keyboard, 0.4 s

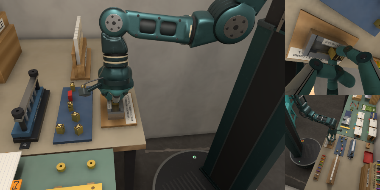R -58 437 525, -7 93 36, -14 -36 92, 25, tips 0 29 106, 15 8 154, -15 8 154. Base. Camera 487, 4 62 78, 100 -6 0

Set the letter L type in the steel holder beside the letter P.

> a1 f1 w1 x15
